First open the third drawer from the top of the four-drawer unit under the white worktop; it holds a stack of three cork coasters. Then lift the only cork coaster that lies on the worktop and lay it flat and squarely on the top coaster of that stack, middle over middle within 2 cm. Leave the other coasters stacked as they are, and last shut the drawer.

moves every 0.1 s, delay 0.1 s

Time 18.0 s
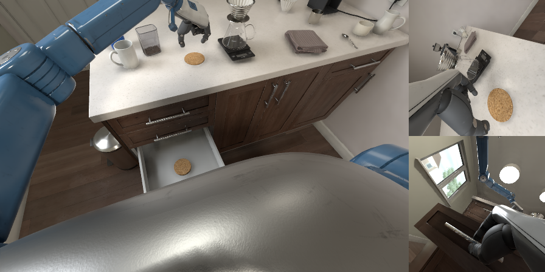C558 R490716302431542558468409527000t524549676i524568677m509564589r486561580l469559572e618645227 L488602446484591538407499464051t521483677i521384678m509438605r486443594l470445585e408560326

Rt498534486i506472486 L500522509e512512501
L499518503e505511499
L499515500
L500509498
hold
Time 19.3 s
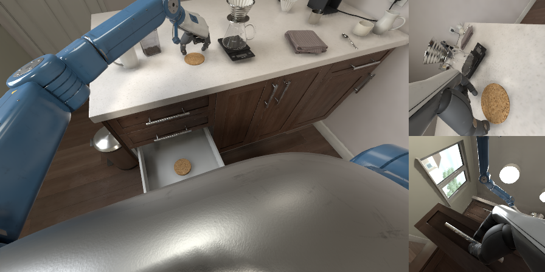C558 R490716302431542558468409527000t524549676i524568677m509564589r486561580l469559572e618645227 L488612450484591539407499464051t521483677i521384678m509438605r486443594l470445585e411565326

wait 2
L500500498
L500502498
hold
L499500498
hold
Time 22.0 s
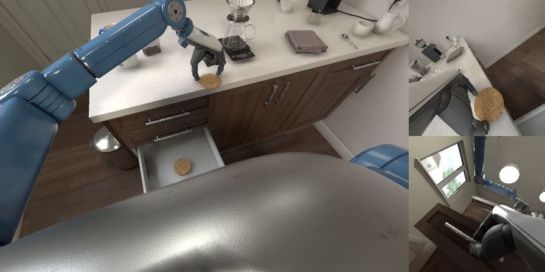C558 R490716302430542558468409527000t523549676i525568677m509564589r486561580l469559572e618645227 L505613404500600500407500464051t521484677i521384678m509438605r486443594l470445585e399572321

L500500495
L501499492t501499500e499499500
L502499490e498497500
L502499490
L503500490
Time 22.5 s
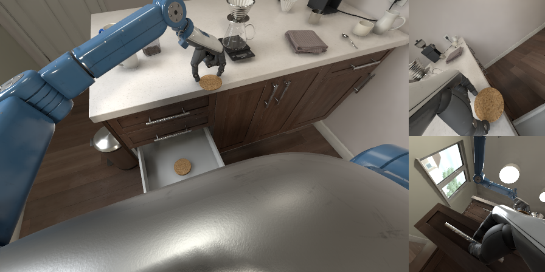C558 R490716302430542558468409527000t523549676i525568677m509564589r486561580l469559572e618645227 L506612401500600500407500464051t521483677i522384679m509438605r486443594l470445585e398571320

L503500490
Ri505473487 L502500490
L502500491
L501500494i500501499
hold
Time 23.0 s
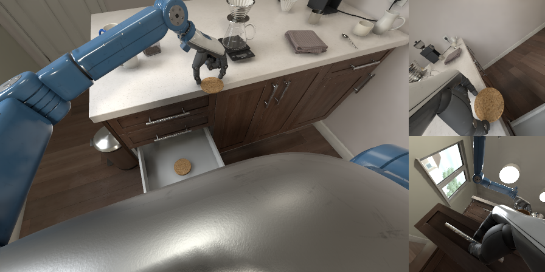C558 R490716302430542558468409527000t523549676i524569677m509564589r486561580l469559572e618645227 L507612397500600500407500464051t521483677i522384678m509438605r486443594l470445585e396572320

Lt500500499
Li500501500
L499498498t500502500i500499500
L499494499t500505500i500495500
L500490498t500508500i500491500
L504490489t500510500i500489500
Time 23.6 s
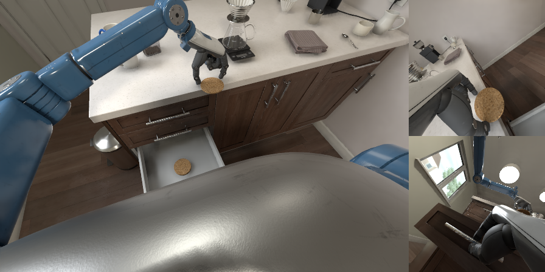C558 R490716302430542558468409527000t523549676i524569677m509564589r486561580l469559572e618645227 L507611397500600500407500464058t521488676i522378678m509438605r486443594l470445585e396571320

L508494478t500508500
L509498472
L509499473t500499500i500502500
L505500483t500502500i500499500
L502499493t500503500i500497500
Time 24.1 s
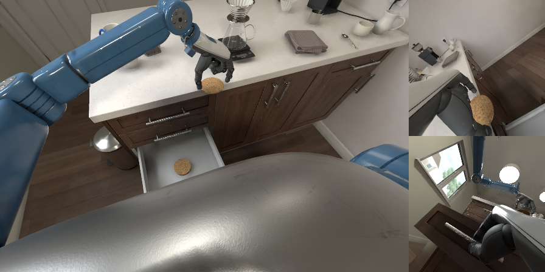C558 R490716302430542558468409527000t523549676i524569677m509564589r486561580l469559572e618645228 L511610386499600501407500464069t521495676i522372678m509438605r486443594l470445585e394572319

hold
hold
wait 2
Rt496535485
L499500499
L499506499
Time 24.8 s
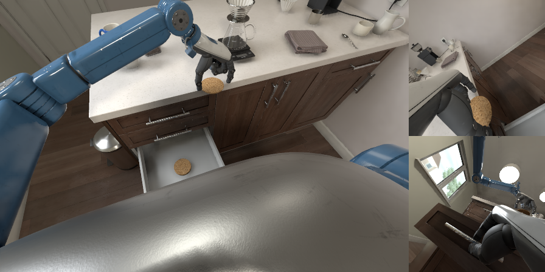C558 R490716302430542558468409527000t523549676i524569677m509564589r486561580l469559572e618645227 L511610386499600500407499464073t521498676i522369678m509438605r486443594l470445585e394572319

L499513499e500505499
L500511500
L501505502
L501500501
L500499500
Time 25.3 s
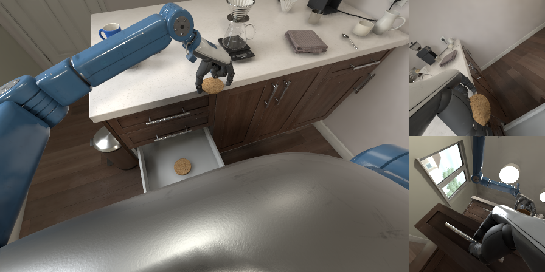C558 R490716302430542558468409527000t523549676i524569677m509564589r486561580l469559572e618645227 L512614387500600500407499464073t521498676i522369678m509438605r486443594l470445585e394573318

hold
Lt500495500i499505500
Lt500493500i499507500
Lt500493500i500507500
Lt500494500i500507500
Lt500494500i500507500
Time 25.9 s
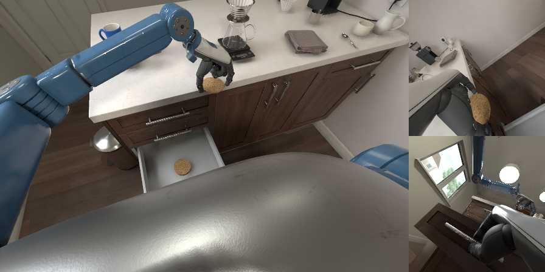C558 R490716302430542558468409527000t523549676i524569677m509564589r486561580l469559572e618645227 L512614387500600500407500464063t521491676i522376678m509438605r486443594l470445585e394573318

Lt500499500i500502500
Lt500496501i500505501m500500499r500500499l501500499
Lt500495501i500506501m500500495r500500496l501500496
Lt500494500
Li500506500m500500495r500500496l501499496
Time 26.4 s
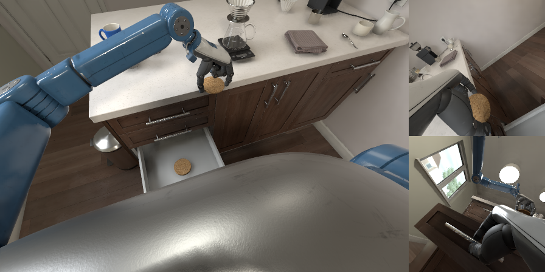C558 R490716302430542558468409527000t523549676i524569677m509564589r486561580l469559572e618645228 L512614387500600500407500464060t521489677i522378678m509438601r486443591l470444581e394573318

Lm500500496r500500496l501499496
Lm500500496r500500496l500499497
Lm500500496r500499497l500499497
hold
Lm500499498r499498498
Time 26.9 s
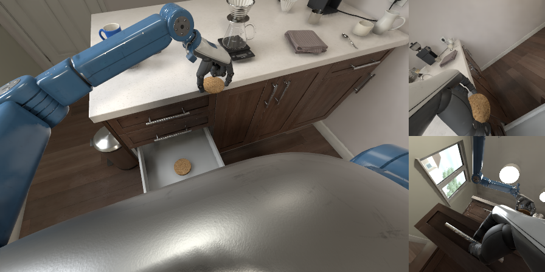C558 R490716302430542558468409527000t523549676i524569677m509564589r486561580l469559572e618645227 L512614387500600500407500464060t521489676i522378678m509438595r486442585l470443576e394573318

L499498498
L499495498
L500490498
L500485498
L500486498t500495500i500505500
L500491498t500495500i500505500r500499499
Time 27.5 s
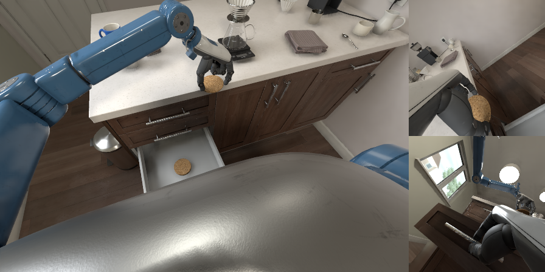C558 R490716302430542558468409527000t523549676i524569677m509564589r486561580l469559572e618645227 L512610387499600500407499464053t522484676i522383678m509437594r486441584l470442576e394571319

Lt500495500i500505500
Lt500499500i500501500m500501512r500502510l501502509
Lt500497500i500503500
Lt500496500i500505500l500501506
R500499499500500500500
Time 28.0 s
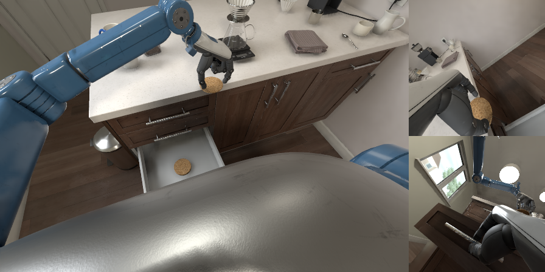C558 R490716302430542558468409527000t523549676i524569677m509564589r486561580l469559572e618645227 L512609387499600500407499464044t522479676i522389678m509438605r486443593l470445584e394571319

Lt500496500i500505500
Lt500496500i500506500
Lt500496500i500506500
Lt500496500i500506500
Lt499496500i499506500
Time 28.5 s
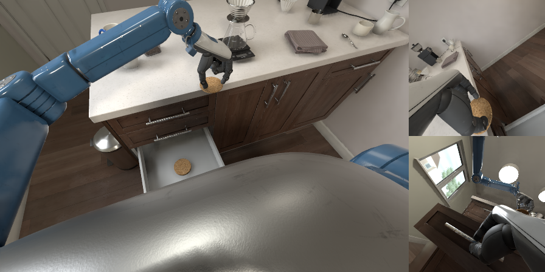C558 R490716302430542558469409528000t522550676i524569677m509564589r486561580l469559572e618646227 L512609387499600500407499464033t522473676i522398678m509438606r486443594l469445585e394571319

Lt499496500i499506499
Lt500496500i500506499
Lt500496500i500506500
Lt500496500i500504500
Lt500496500i500504500
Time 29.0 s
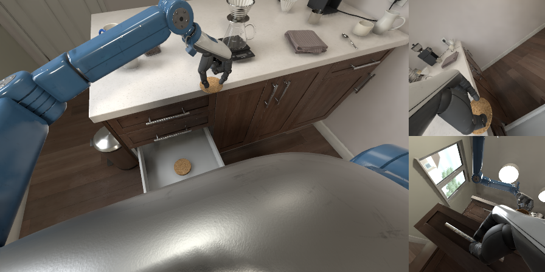C558 R490716302430542558469409528000t522550676i524569677m509564589r486561580l469559572e618646227 L512609387499600500407499464023t521466677i522406678m509438606r486443594l469445585e394571319

Lt500496500i500505500
Lt500495500
Lt500495500i500505500
Lt500495500i500505500
Lt500495500i500505500
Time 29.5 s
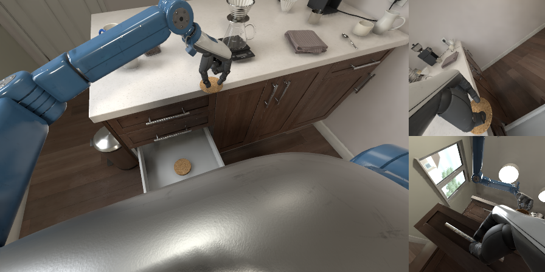C558 R490716302430542558469409528000t522550676i524569677m509564589r486561580l469559572e618646227 L512609387499600500407499464012t521459677i522413678m509438606r486443594l469445585e394571319

Lt500496500i501505500
Lt500495500i501506500
Lt500495500i501505500
Lt500495500i500506500
Lt500495500i500506500
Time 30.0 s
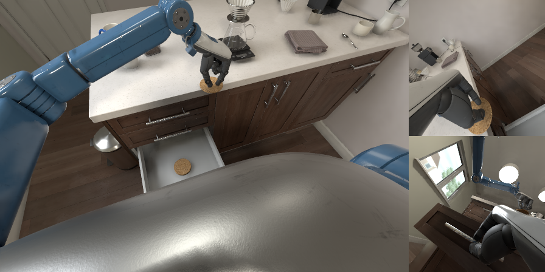C558 R490716302430542558469409528000t522550676i524569677m509564589r486561580l469559572e618646227 L512609387499600500407499464001t522452677i523421679m509438606r486443594l469445585e394571319

Lt500495500
L498498501t499500500i499494499
L493498506t500505500i499487500
L489499513t500509500i499486499
L488499519t500511500i499488500
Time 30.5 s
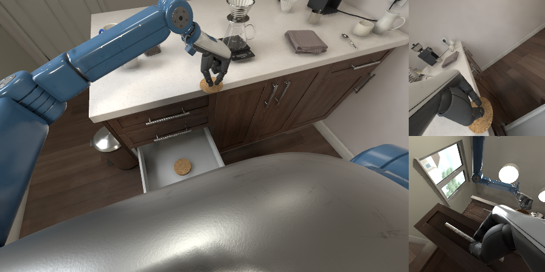C558 R490716302430542558469409528000t522550676i524569677m509564589r486561580l469559572e618646227 L510609389499600500407499464002t521451677i523417678m509438606r486443594l469445585e394571319

L491499521t500511500i499489500
L493499519t500511500i499488500
L494500515t500511500i499488500
L495501510t500511500i499489500
L496500505t500511500i500489500
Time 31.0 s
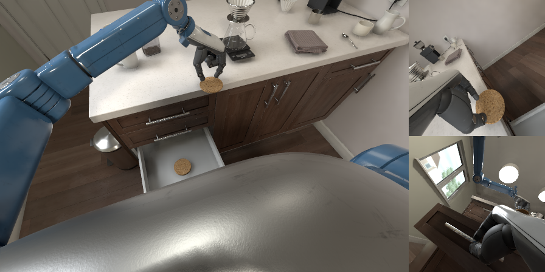C558 R490716302430542558469409528000t522550676i524569677m509564589r486561580l469559572e618646227 L506610399500600499407499464029t521469677i521398678m509438606r486443594l469445585e397570320

L498499501t500511500i500490500
Lt500509500i500491500
L500499499t500506500
hold
hold
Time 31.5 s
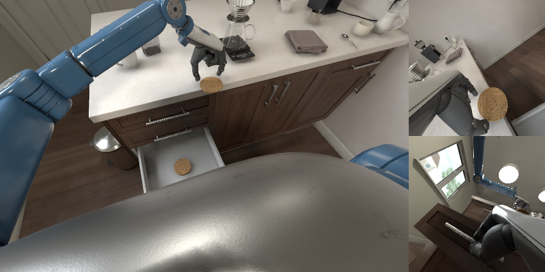C558 R490716302430542558469409528000t522550676i524569677m509564589r486561580l469559572e618646227 L506610400500600500407499464050t521483677i521384678m509438606r486443594l469445585e397571320

hold
L500503497
L500506496
L500506494
L501502493
L502500492
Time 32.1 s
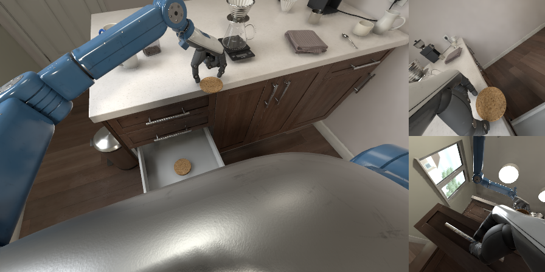C558 R490716302430542558469409528000t522550676i524569677m509564589r486561580l469559572e618646227 L506612399500600500407500464051t521483677i521384678m509438606r486443594l469445585e397572320

L502499493
L501499495
hold
L499499498
hold
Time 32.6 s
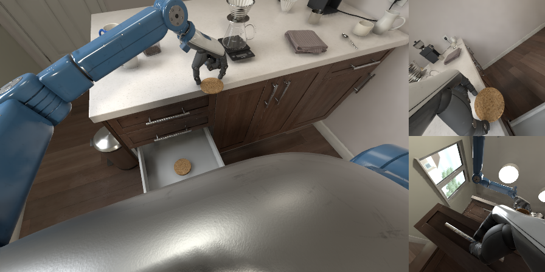C558 R490716302430542558469409528000t522550676i524569677m509564589r486561580l469559572e618646227 L507612397500600500407500464051t521483677i521384678m509438606r486443594l469445585e396573319

hold
hold
Rt497535485i505473487
L500500498
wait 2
R500498499
hold
L499498499t500502500i501498501
L499493499t500506500i501494501e501494502
L502491494t500509500i501490500e499493501
L507492484t500510500i500490499
L509496475t500507500
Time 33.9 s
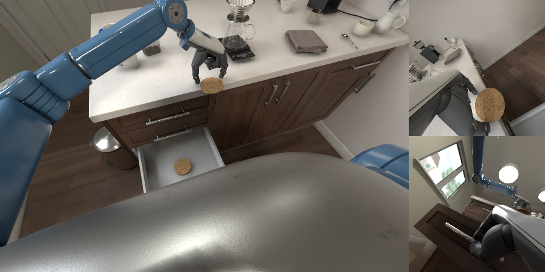C558 R490716302430542558469409528000t522550676i524569677m509564589r486561580l469559572e618646227 L507610395500600500407500464063t521491677i522375678m509438606r486443594l469445585e395571319

L510499472
L507499478t500502500
L503499488t500503500i499498500
hold
hold
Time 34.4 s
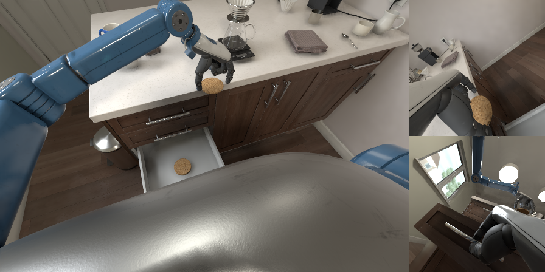C558 R490716302430542558469409528000t522550676i524569677m509564589r486561580l469559572e618646228 L511610386499600500407500464072t521498677i521370678m509438606r486443594l469445585e393572318

L500503500
L500512499
L500514499
L500508501
L500501502
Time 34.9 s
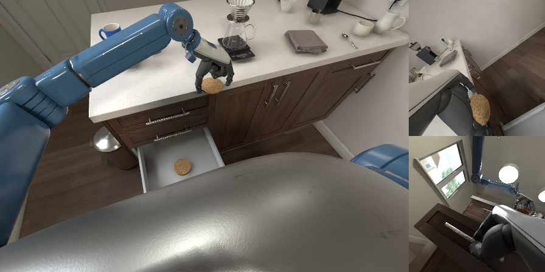C558 R490716302430542558469409528000t522550676i525569677m509564589r486561580l469559572e618646227 L511615386499600500407499464073t521498677i521369678m509438606r486443594l469445585e394574318

hold
Li500499500
Lt500499500i500502500
Lt500496500i500505500
Li500505500
Lt500496500i500506500
Lt500496500i500506500
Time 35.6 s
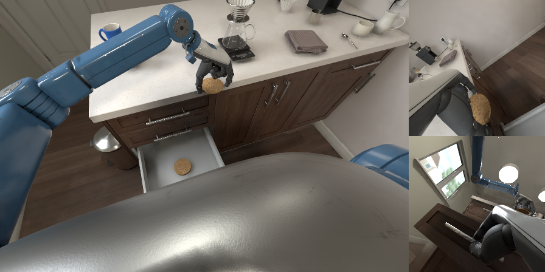C558 R490716302430542558469409528000t522550676i525569677m509564589r486561580l469559572e618646227 L511615387500600500407500464068t521495677i522374678m509438606r486443594l469445585e394574318

Lt500496500i499506500
Rt499535485i505474488 Lt500496500i499506500
Lt500501500i500501500
Lt500497500i500504500m500500498r500500498l501500499
Lt500495500i500505500m500501495r500500496l501499496
Lt500494500i500506500r500500496
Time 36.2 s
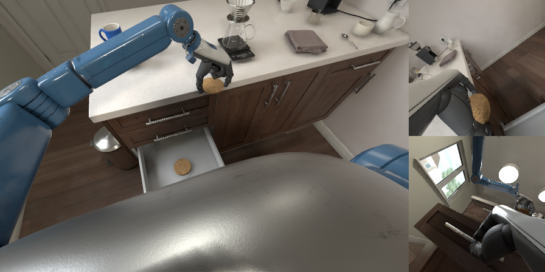C558 R490717302430542558469409528000t522551675i524569677m509564589r486561580l469559572e618646227 L511615387500600500407499464062t521492677i522379678m509438603r486443592l470444583e394574318

Lm500500495r500500496l501499496
Lt500495500i500506500m500500495r500500496l500499497
Lm500500496r500499496l500499497
Lm500499496r500499497l500499497
hold
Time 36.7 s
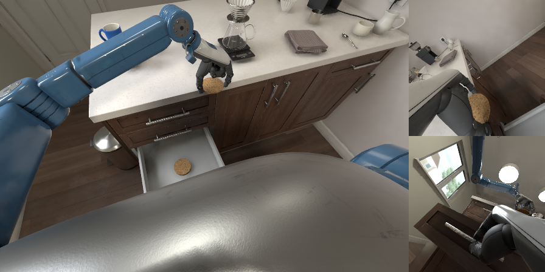C558 R490716302430542558469409528000t522551675i524569677m509564589r486561580l469559572e618646227 L511615387500600500407499464061t521491677i522380678m509438596r486442585l469442577e394574318

Lr500498498
L499498499
L500497498
L500495498
L500493498
L500490498
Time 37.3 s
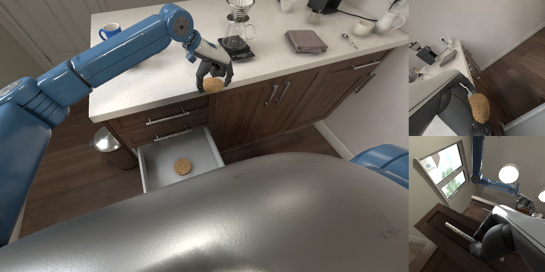C558 R490716302430542558469409528000t522551675i524569677m509564589r486561580l469559572e618646227 L511614387499600500407499464061t521491677i521380678m509437594r486441584l469442576e394574318

L500487498
L500485498
L500489498
Le500495501
hold
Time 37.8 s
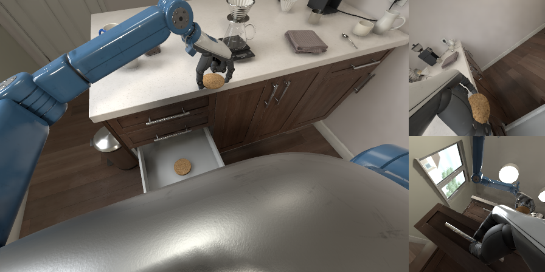C558 R490717302430542558469409528000t522551675i524569677m509564589r486561580l469559572e618646227 L512609386499600500407500464061t521491677i521380678m509437594r486441584l469442576e394571319

L499499499
L499499497
L497498485
L495498471
L492497457
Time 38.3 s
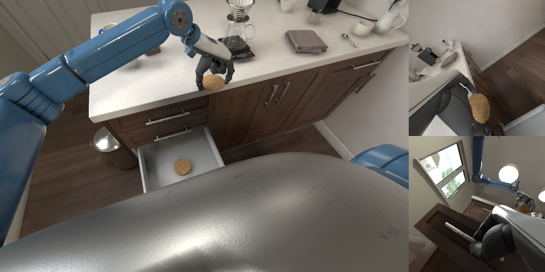C558 R490717302430542558469409528000t522551675i524569677m509564589r486561580l469559572e617646227 L511609381499600500407500464061t521491677i521380678m509437594r486441584l469442576e390571317

L492498448
L490501445
L488508447e474506483
L485519453
L483529459
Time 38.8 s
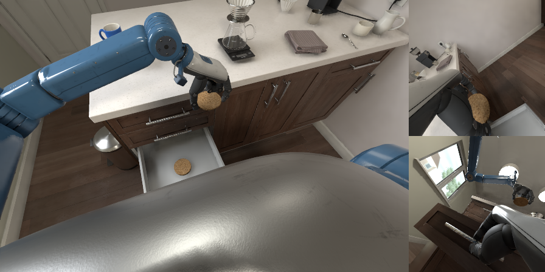C558 R490717302430542558469409528000t522551675i524569677m509564589r486561580l469559572e618646228 L505612355500600502407500464061t521491677i521380678m509437594r486441584l469442576e376575308

L481539467
L480544475
L480548482
L480548487
L480550490
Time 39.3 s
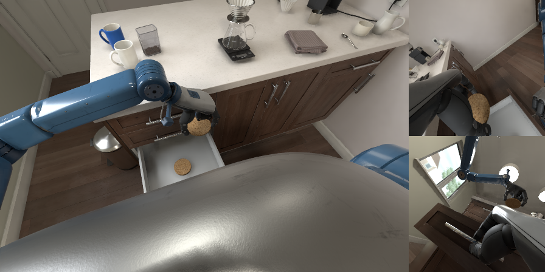C558 R490717302430542558469409528000t522551675i524569677m509564589r486561580l469559572e618646228 L496636343500600500407500464061t521491677i521380678m509437594r486441584l469442576e366589295

L480550492
L480550492e487519475
L481549492
L481550492
L480550492
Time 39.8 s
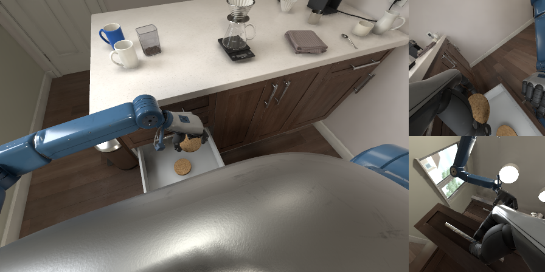C558 R490717302430542558469409528000t522551675i524569677m509564589r486561580l469559572e618646228 L486662340499600500407499464061t521491677i521380678m509437594r486441584l469442576e360600281

L480549492
L481549492
L482549492e494514479
L481547492e496512482
L484539493e497510485
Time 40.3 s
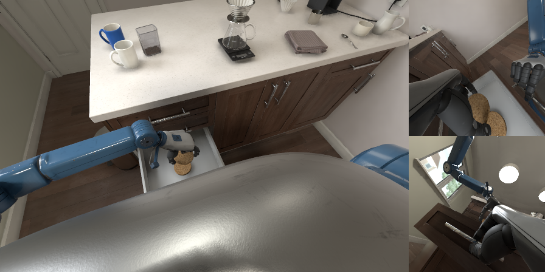C558 R490717302430542558469409528000t522551675i524569677m509564589r486561580l469559572e618646228 L476688336499600499407499464061t521491677i521380678m509437594r486441584l469442576e357608270

L489529495
L494515497
hold
hold
hold
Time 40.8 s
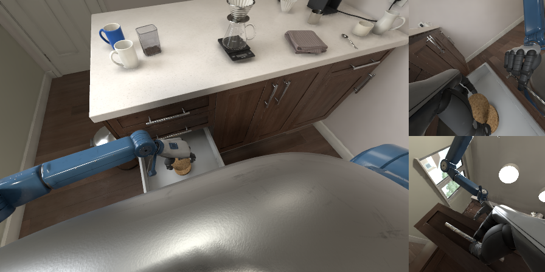C558 R490717302430542558469409528000t522551675i524569677m509564589r486561580l469559572e618646228 L473697335500600500407500464061t521491677i521380678m509437594r486441584l469442576e356610267

hold
hold
L501498500
hold
hold
L500499500
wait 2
L499512502
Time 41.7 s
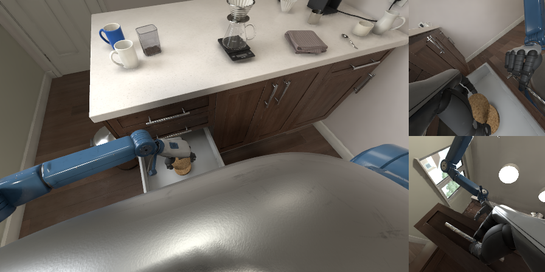C558 R490717302430542558469409528000t522551675i524569677m509564589r486561580l469559572e618646228 L473696336500600500407500464061t521491677i521380678m509437594r486441584l469442576e357610267

L498525504
L498534505
L498534505
Rt500535485i505474488 L499530503
L499525501
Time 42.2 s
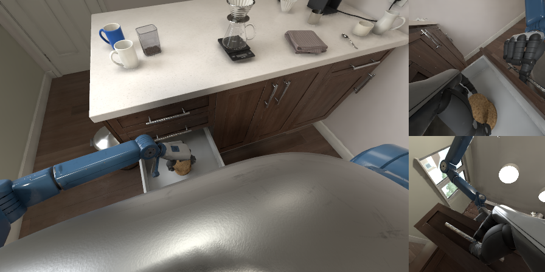C558 R490717302430542558469409528000t522551675i524569677m509564589r486561580l469559572e618646228 L472712338499600499407499464061t521491677i521380678m509437594r486441584l469442576e361616267

L500520500
L500517499
L500509499
hold
hold
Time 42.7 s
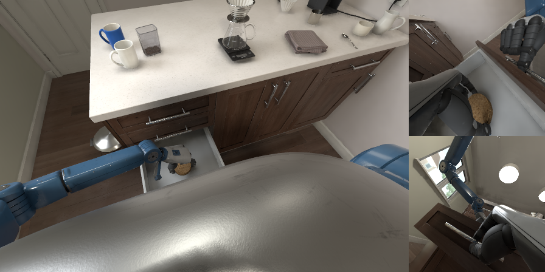C558 R490717302430542558469409528000t522551675i524569677m509564589r486561580l469559572e618646228 L472719338500600500407500464061t521491677i521380678m509437594r486441584l469442576e364619267

hold
Lt499496500i500504500
Lt500499500i500501500
Lt500501500i500499500
hold
Lt500501500i500499500
Lt500501500i500499500
Lt500503500i500497500
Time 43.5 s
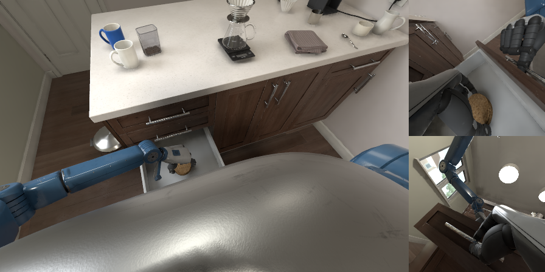C558 R490717302430542558469409528000t522551675i524569677m509564589r486561580l469559572e618646228 L472719338500600500407500464064t521493676i521378678m509437594r486441584l469442576e364619267

Lt500504500i500494500m500501504r500501503l500501502
Lt500502500m500501507r500500504
Lm500500508r499500505l500501502
L500498500m500500506r499499504l500500502
L500492500r500500503l500500502
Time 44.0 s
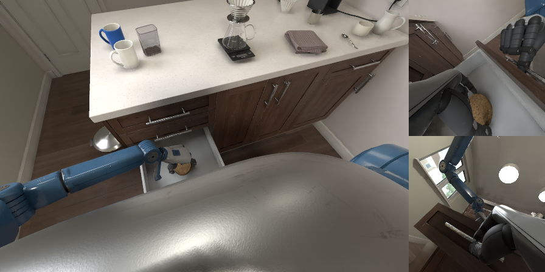C558 R490717302430542558469409528000t522551675i524569677m509564589r486561580l469559572e618646228 L472719338500600500407500464069t521496676i521372678m509438603r485441589l469443579e364619267

L500484500m500500502r500500503l501500502
L500472499r500501502l501500502e491487504
L501462499r500501502l501500502
L500453500l500500502
L500454500r500501501l500500502
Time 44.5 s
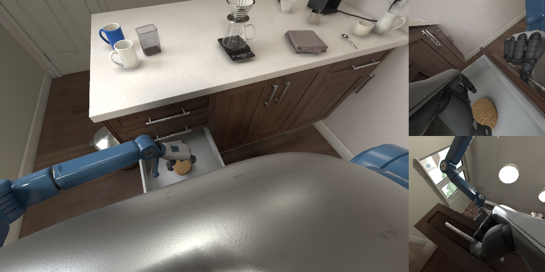C558 R490716302430542558469409528000t522551675i524569677m509564589r486561580l469559572e618646228 L472704338500600501407500464069t521496676i521372678m509438605r486442593l469443582e359613267

L500469500r500501501l500501502
Ll501501501
L500498499l501501501
hold
R500498500t500526490i504480492 L500497499
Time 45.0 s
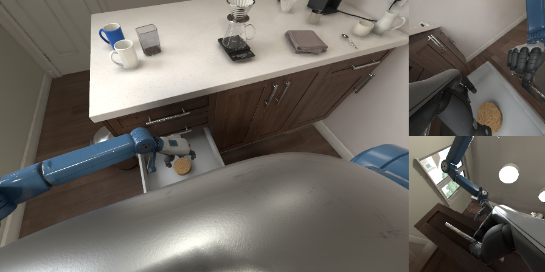C558 R490716302430542558469409528000t522551675i524569677m509564589r486561580l469559572e618646228 L472696338500600500407500464069t521496676i521372678m509438605r486443594l470445584e357610268

R497499508t500509497i501493497 L500486499
R494500517t500499500i501500500 L499472499
R492500524i500502501 L496459498
R491500527i499505501 L492453496e485476501
R487500539t500500499 L483453492
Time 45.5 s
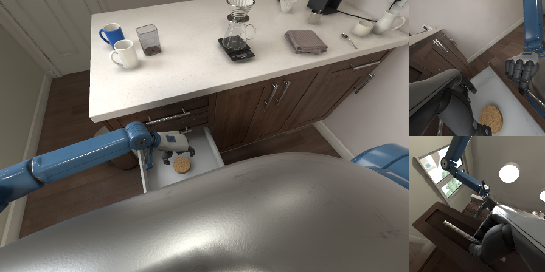C557 R487717310430542558469409527000t522547676i525565676m509564589r486561580l469559572e615648233 L470681338500600501407500464069t521496676i521372678m509438605r486443594l470445585e352603268

R484500548t500499500i498513503 L473458487
R482501555t500496500i498512500m500499505r500499502l501498503 L465464483
R481501557i496528501m500499508r501495505l500499505 L462467483
R480500557i496533501m500499508r500497508l501496506 L460469482
R481499556t500500501i496531502m500497507r500499505l501498507 L460470481
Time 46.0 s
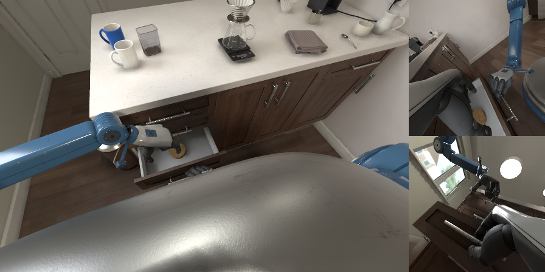C558 R478717336430542558469409527007t522543676i523580674m509563597r486557585l469557577e606655248 L453662330500600501407500464069t521496676i521372678m509438605r486443594l470445585e339589254

R481498557t500502500i496525503m500498506r500500503l501499506 L460470480
R481498557t500503500i497514502m500499505r500500503 L462471481e480471466
R482499554t500503500i498506502r500500503l500500503 L468476485
R483498551i499503503m499501502r500500503 L477483489
R486499540i499500503m499501502r500500503 L489491494
